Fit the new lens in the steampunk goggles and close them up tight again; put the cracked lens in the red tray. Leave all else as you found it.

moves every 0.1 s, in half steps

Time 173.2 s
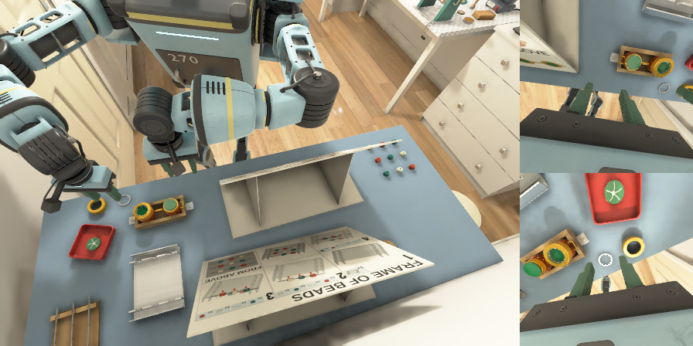C560 R403659321500600500400500500045e351600377 L458640333499600499402499481048e533589347

R509560528 L574466571
R505546511 L581464564e579474525
R502528503 L585462556
R501514502 L591462547
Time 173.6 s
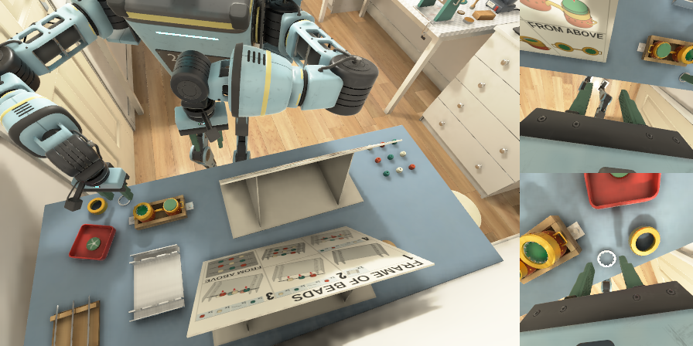C560 R404668324500600500400500500045e350604378 L475631347499600499402499481048e552584353

L596464537
L601462526
L603464518
L601464512
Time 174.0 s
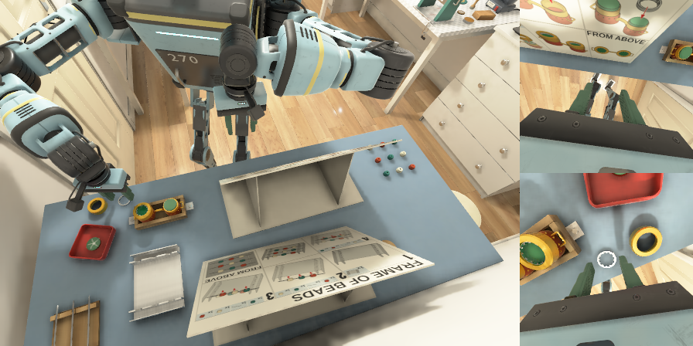C560 R404669325500600500400500500045e350605378 L497623354499600499402499480048e572584364

L598466510e574500568
L585470508e564500563
L569478507e546504551
L545492503e530506535
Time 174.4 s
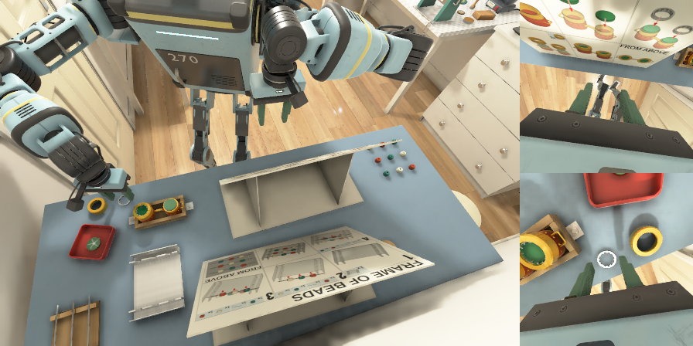C560 R404669325500600500400500500045e350605378 L515617356499600499402499481048e586584378

L523504502502500499500
L507508500
hold
hold
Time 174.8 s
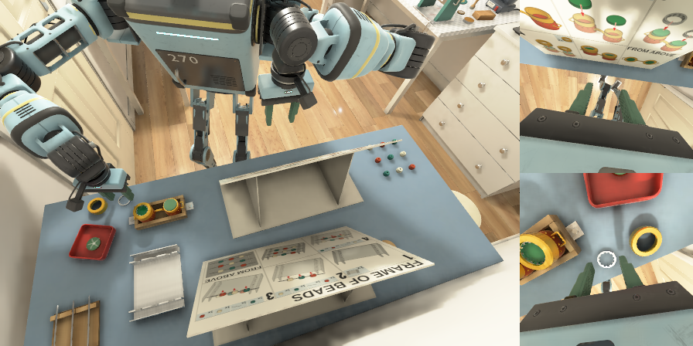C560 R404669325500600500400500500045e350605378 L518618356500600500402500481048e588585380

hold
R500506500
R499514498
R499520498
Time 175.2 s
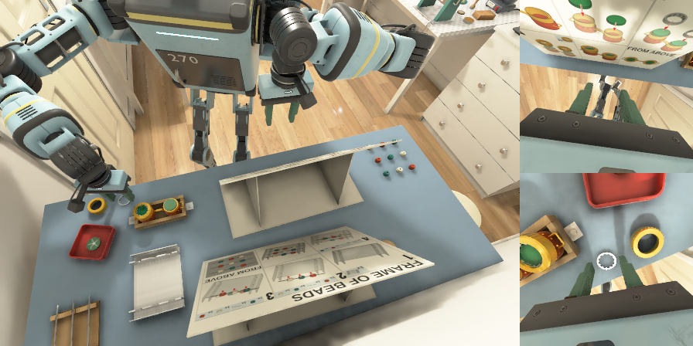C560 R404671324500600500400500500045e350606378 L518618356500600500402500481048e588585380

R500520500
R500516500
R500512500500500500497
R500506500500498500500
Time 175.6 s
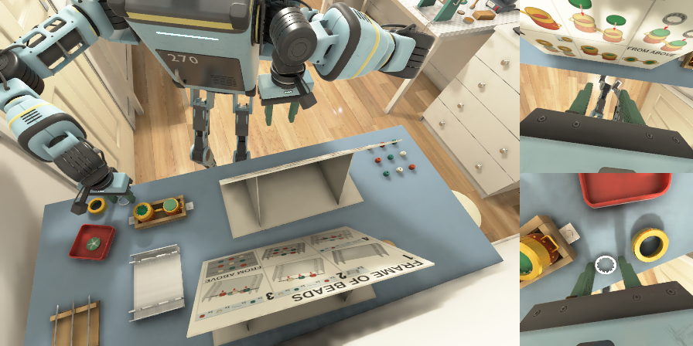C560 R404674324500600500400500500043e351607378 L518618356500600500402500481048e588585380

R502504499499496498497
hold
R503504501499498498497
hold
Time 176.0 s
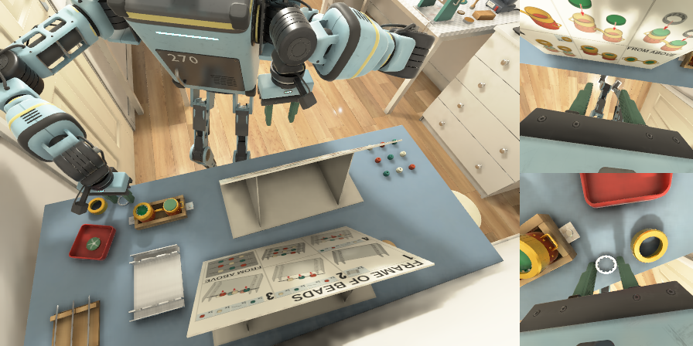C560 R403674324499600500400499498037e351607378 L518618356500600500402500481048e588585380

R503504501502500499497 L502500499
hold
R503504501499500498497
hold
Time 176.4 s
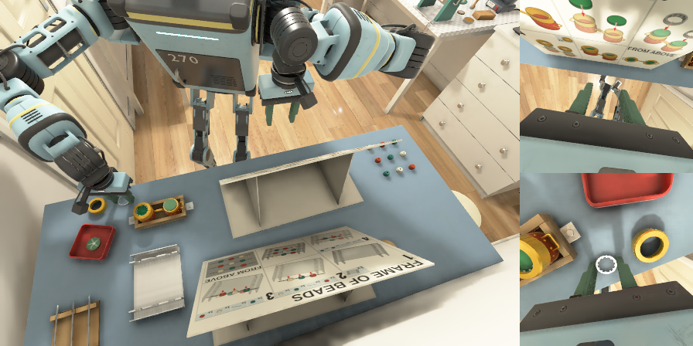C560 R404674324500600500400500498035e351607378 L519618356500600500402500481048e588585380

hold
R502492499502500499497
R502476499
R508446497e499468498 L500500500
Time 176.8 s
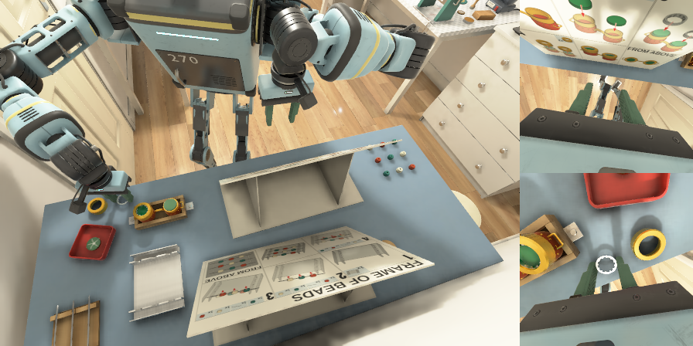C560 R404670324500600501400500498035e351606378 L519618356500600500402500481048e588585380

R518426498e507458493
R545426492
R570438487
R589462482
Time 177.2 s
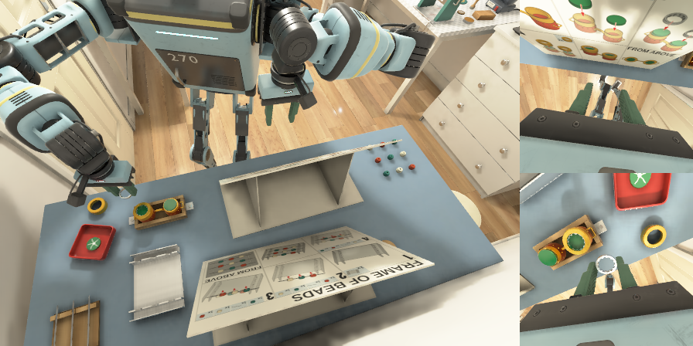C560 R416655322500600500400500498035e357598374 L518618356500600500402500481048e588585380

R600484481
R602498480
R595502480
R575512486
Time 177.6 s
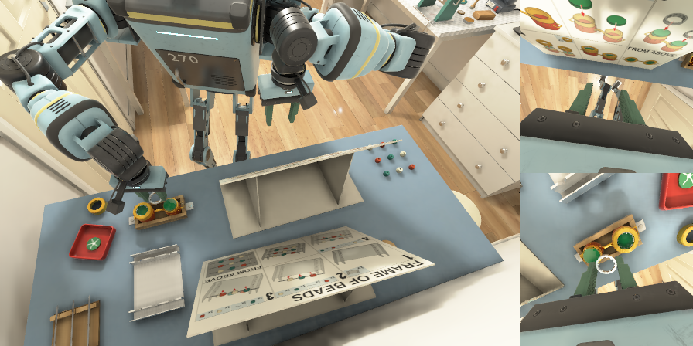C560 R437655317500600501400500498035e376598366 L519618356500600500402500481048e588585380

R554522491
R527526494
R508520497
R500512500
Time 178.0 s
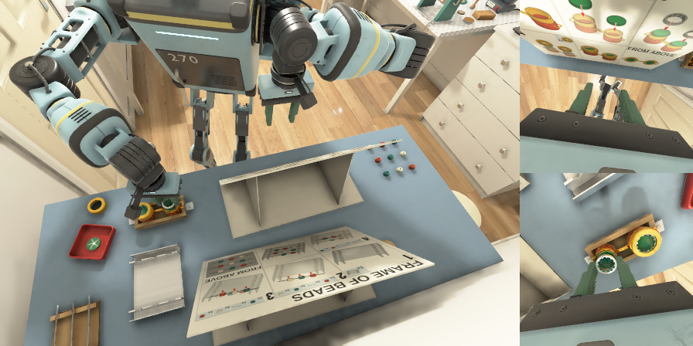C560 R442660316500600500400500498035e383601365 L518618356500600500402500481048e588585380

hold
hold
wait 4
R500504500
R500510500
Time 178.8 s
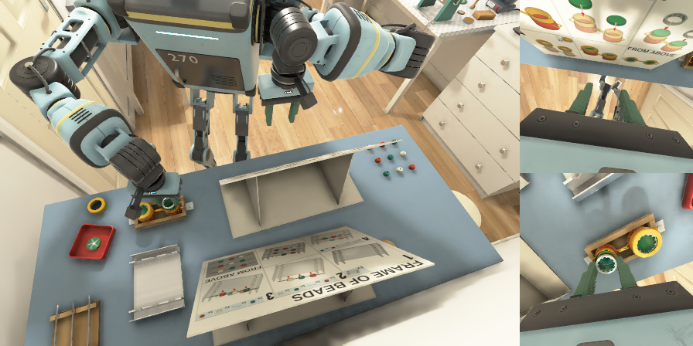C560 R442660316500600500400500498035e383601365 L518618356500600500402500481048e588585380

R500512500
R500510500500500500512
R500506500
hold
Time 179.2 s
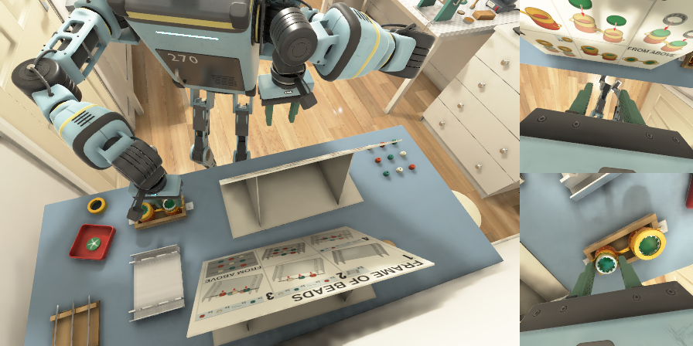C560 R442662316500600500400500498047e383602365 L518618356500600500402500481048e588585380

hold
hold
hold
R500490500
R497476499
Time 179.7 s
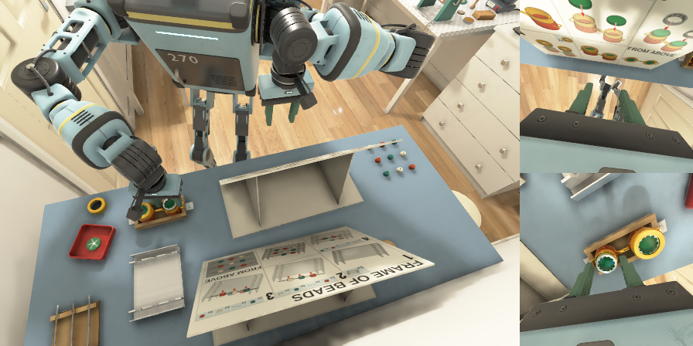C560 R442661316500600500400500498047e383602365 L518618356500600500402500481048e588585380

R486458500
R468448502500500500503
R439462502
R413484503
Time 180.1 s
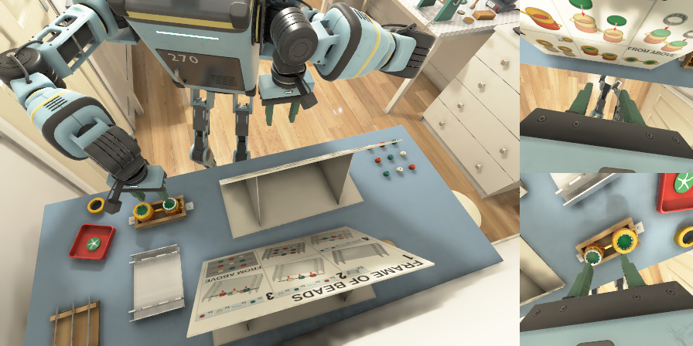C560 R432652317500600500400500498050e376597366 L519618356500600500402500481048e588585380

R401498503
R400500504500502500504e423492529
R402500505
R402498505500502500500
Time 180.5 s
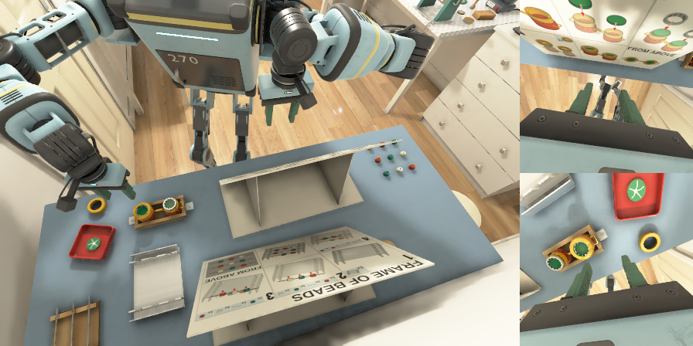C560 R410652318500600500400500499054e359596373 L519618356500600500402500481048e588585380

R402502505
R404510504500502500504
R417526502
R435544503501502502500
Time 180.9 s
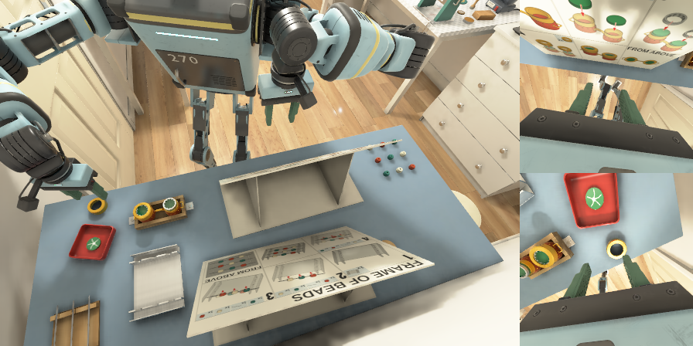C560 R391656319501600500400501500058e346598381 L518618356500600500402500481048e588585380

R459554503501502502500
R481550501
R493536500500502500500
R497522499
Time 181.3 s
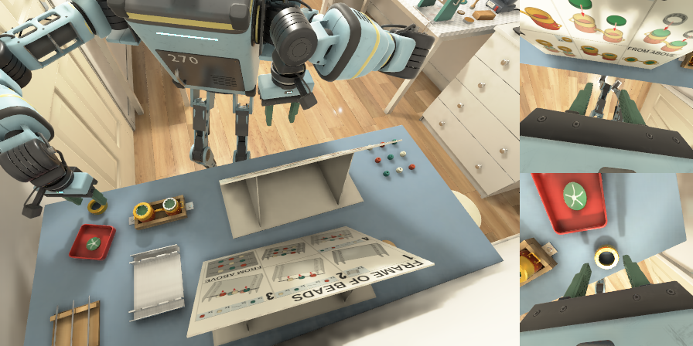C560 R386665319500600500400500502058e344603383 L518618356500600500402500481048e588585380

R500510500
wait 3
R500500500
hold
hold
R500508500
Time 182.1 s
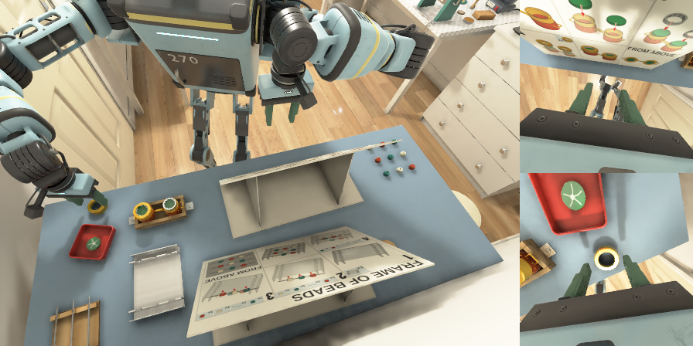C560 R386666319500600500400500502058e344603383 L518618356500600500402500481048e588585380

R500518500
R499524498
R499526498
R500522500
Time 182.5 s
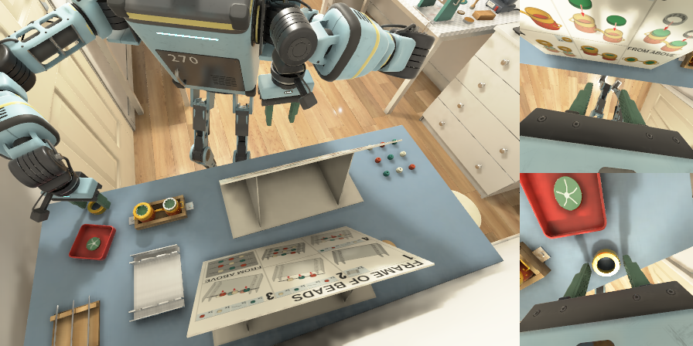C560 R386672319500600500400500502058e345606383 L518618356500600500402500481048e588585380

R500516500500500500491
R500508500500498500500
R500504500500496500491
hold
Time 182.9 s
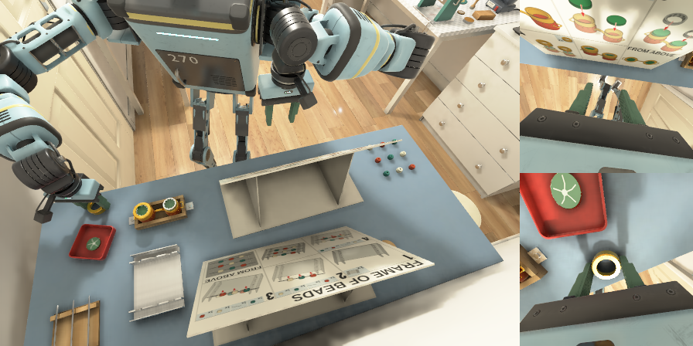C560 R386673319500600500400500500047e345607383 L518618356500600500402500481048e588585380

hold
R500490500
R502474499500500500491
R506450498
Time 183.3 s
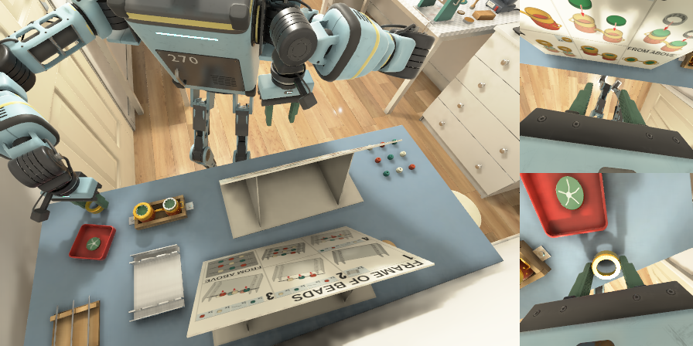C560 R386669319500600500400500500047e345606383 L518618356500600500402500481048e588585380

R514430500e502462496
R535424498
R559430499
R580454497
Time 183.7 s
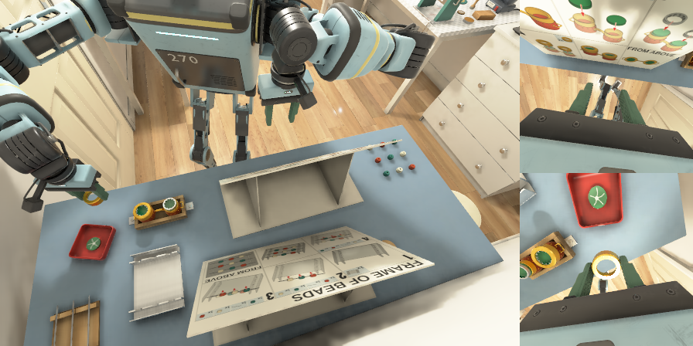C560 R396654319500600500400500500047e348598380 L518618356500600500402500481048e588585380

R593476496
R599492497
R600496496
R600500496
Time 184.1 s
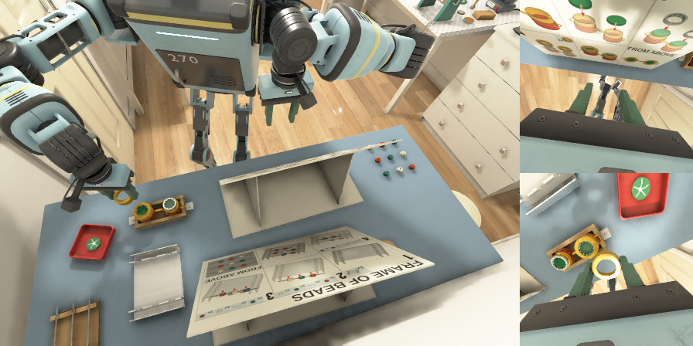C560 R418652318500600500400500500047e361597372 L518618356500600500402500481048e588585380

R600500496
R596500496
R589504496
R565520497
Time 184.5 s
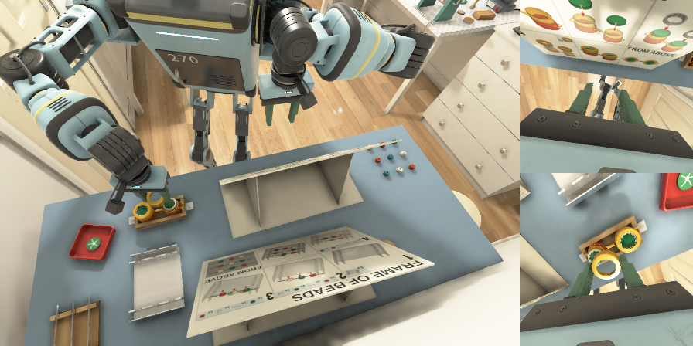C560 R439653317500600500400500500047e378597366 L519618356500600500402500481048e588585380

R540532499
R519530499
R506520498
R500510500
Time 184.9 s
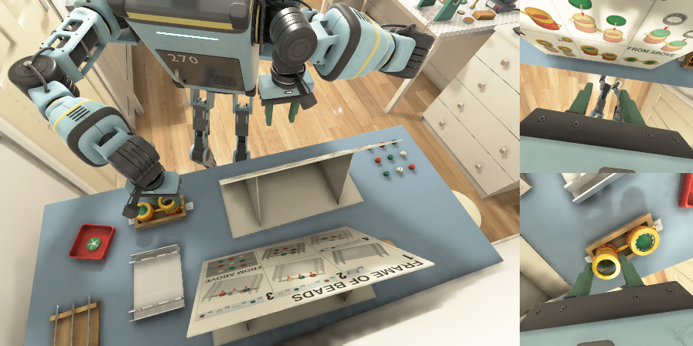C560 R442658316500600500400500500047e383600365 L518618356500600500402500481048e588585380

hold
R500500500
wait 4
R500502500
R500506500
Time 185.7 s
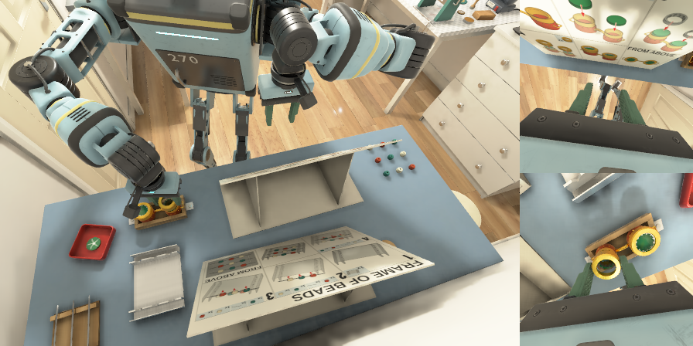C560 R442659316500600500400500500047e383601365 L518618356500600500402500481048e588585380

R500510500
R500510500
R500510500
R500508500
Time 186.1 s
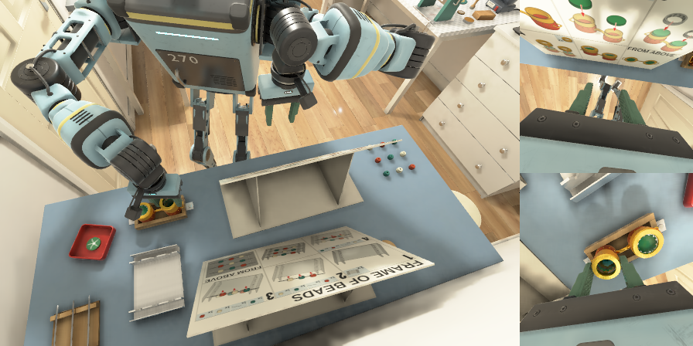C560 R442661316500600500400500500047e383602365 L518618356500600500402500481048e588585380

R500510500
R500510500
R500510500
R500510500
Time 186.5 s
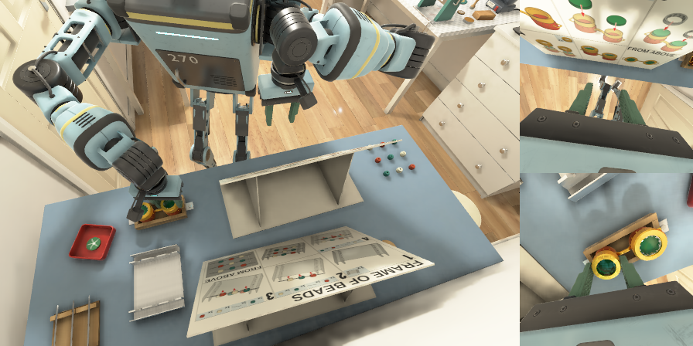C560 R442663316500600500400500500047e383603365 L518618356500600500402500481048e588585380

R500508500
R500500500
hold
hold
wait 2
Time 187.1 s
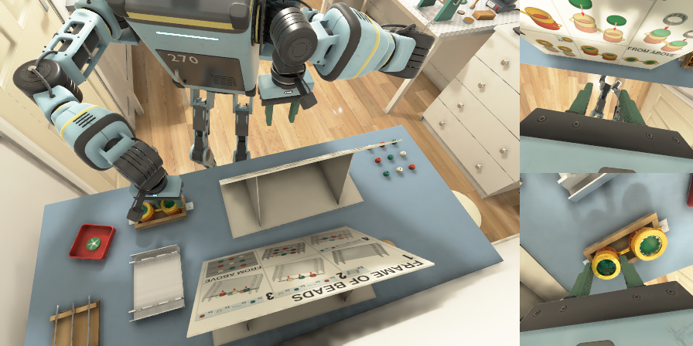C560 R442663316500600500400500500047e383603365 L518618356500600500402500481048e588585380

hold
R500500500500510500508
R500500500500524500500
R500500500502558499500
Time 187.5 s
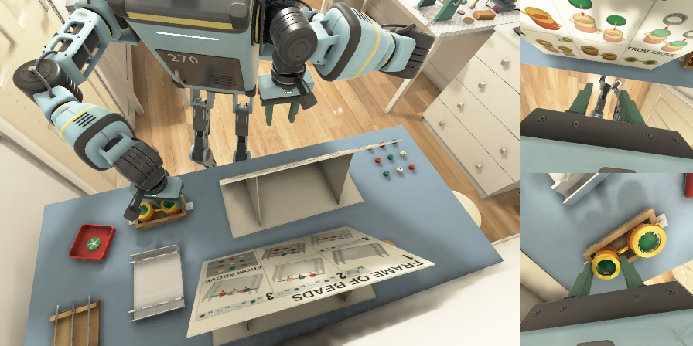C560 R442663316500600500401500515048e383603365 L518618356500600500402500481048e588585380

R500500500502592499500
R500500500502606499500
R500500500500608500500
R498500501500608500500
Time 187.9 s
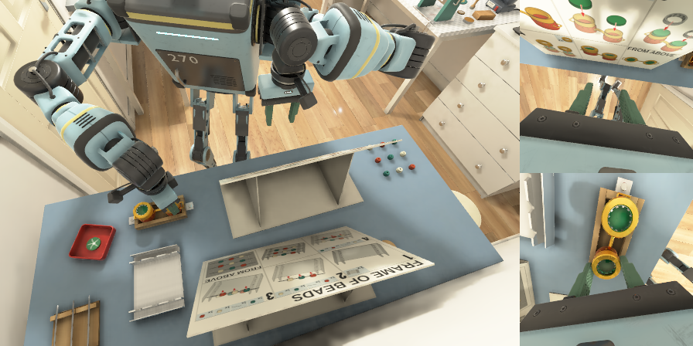C560 R442663316500600500442500581048e383604365 L518618356500600500402500481048e588585380

R498500501502608499500
R500500500502608499500
R500500500502608499500
R500500500500608500500
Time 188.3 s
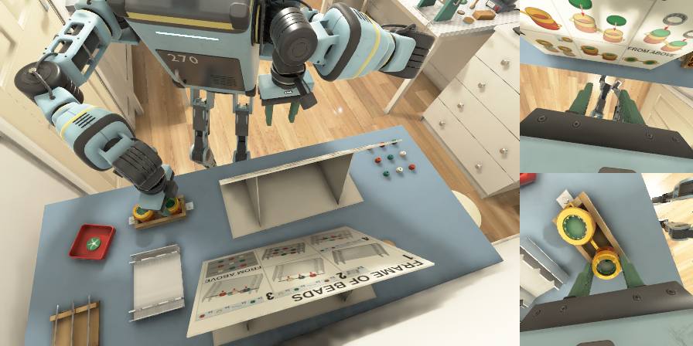C560 R442663316500600500521500598048e383604365 L518618356500600500402500481048e588585380

R500500500503608501500
R500500500503608501500
R500500500502608499500
R500502500502608499500
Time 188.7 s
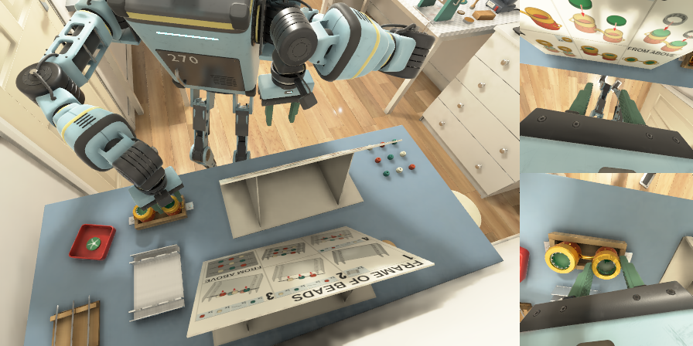C560 R442663316500600500586500551048e383605365 L518618356500600500402500481048e588585380

R500502500502608499500
R500500500502610499500e500496500
R500500500502610499500
R500500500502608499500
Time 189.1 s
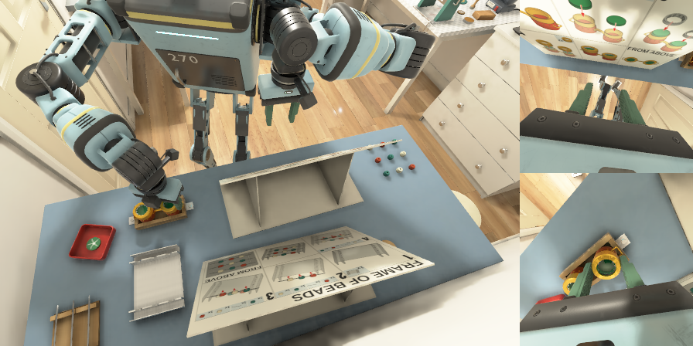C560 R442663316500600500596500471048e383605365 L518618356500600500402500481048e588585380

R500500500501608502500
R500500500501608502500
R500500500500606500500
R498500501502592499500
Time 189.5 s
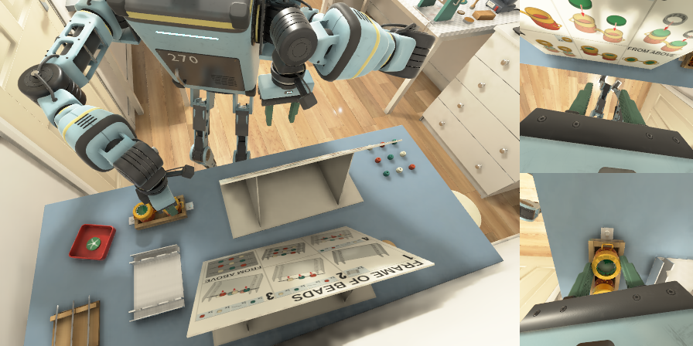C560 R442663316500600500545500411048e383606365 L518618356500600500402500481048e588585380

R498500501502572499510
R500500500500542500508
hold
hold
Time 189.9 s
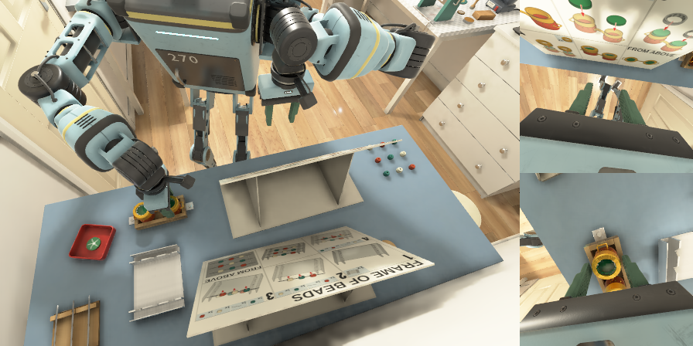C560 R442663316500600500521500402056e383606365 L518618356500600500402500481048e588585380

R500500500500496500500
R500500500500476500500
R500500500500452500500
R500500500500426500500
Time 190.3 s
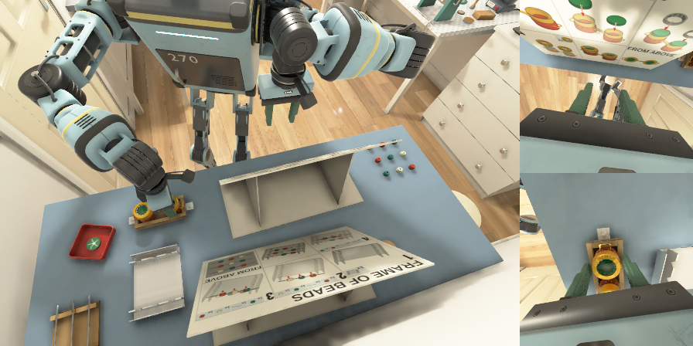C560 R442663316500600500545500411056e383606365 L518618356500600500402500481048e588585380

R500500500500404500500
R500500500498394501500
R500500500498394501500
R500500500498394501500
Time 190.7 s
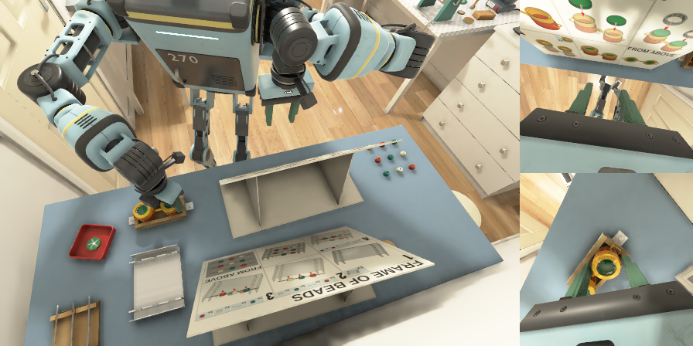C560 R442663316500600500595500470056e383606365 L518618356500600500402500481048e588585380

R500500500500394500500
R500500500500394500500
R500500500499394498500
R500500500497392499500
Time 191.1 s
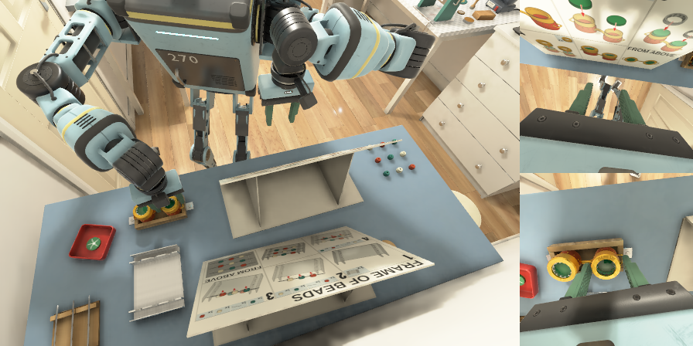C560 R442663316500600500587500549056e383605365 L518618356500600500402500481048e588585380

R500500500498392501500
R500500500500394500500
R500500500500394500500
R500500500498394501500
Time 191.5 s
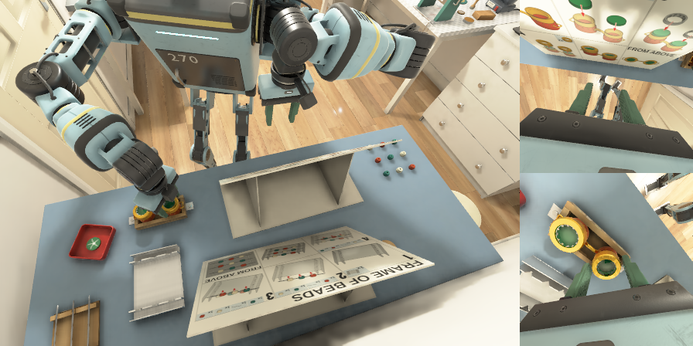C560 R442663316500600500523500597056e383604365 L518618356500600500402500481048e588585380

R500500500497394499500
R500500500500394500500
R500500500500392500500
R500500500500392500500
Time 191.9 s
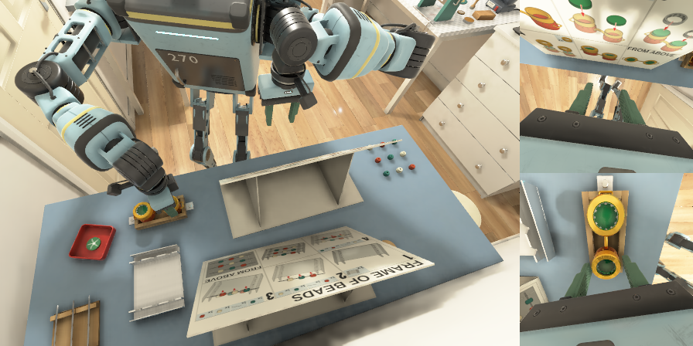C560 R442663316500600500445500583056e383604365 L518618356500600500402500481048e588585380

R500500500498394501500
R500500500498394501500
R500500500500396500500
R500500500500416500500
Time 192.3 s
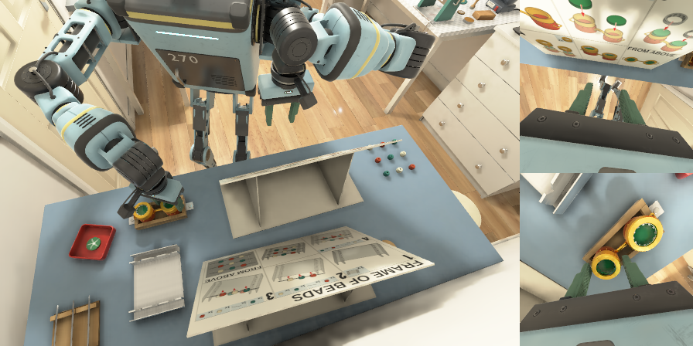C560 R442664316500600500402500520056e383604365 L518618356500600500402500481048e588585380

R500500500500440500500
R500500500500468500500
hold
hold
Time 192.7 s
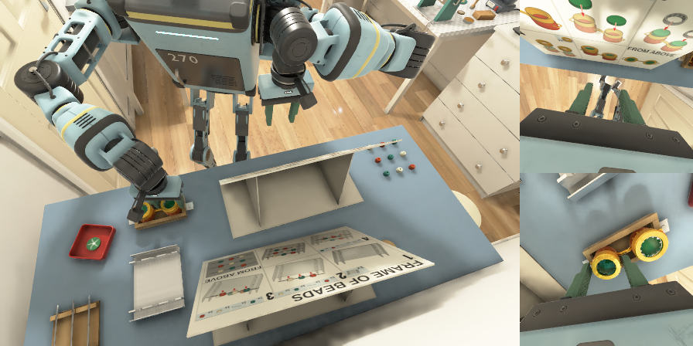C560 R442663316500600500400500500056e383604365 L518618356500600500402500481048e588585380

R500500500500500500490
hold
hold
hold
R500500500500502500500
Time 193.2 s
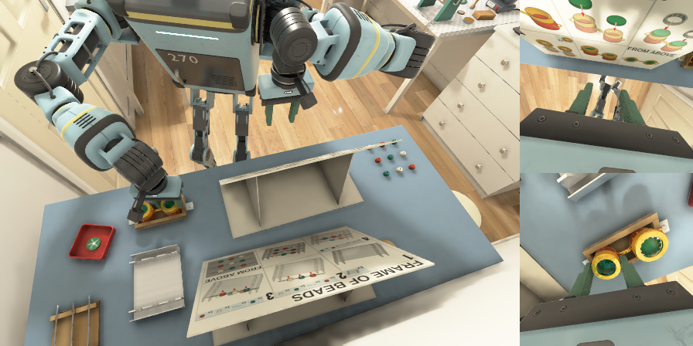C560 R442663316500600500400500499047e383604365 L518618356500600500402500481048e588585380

R500500500500510500500
R500500500500524500500
R500500500500560500500
R500500500500592500500
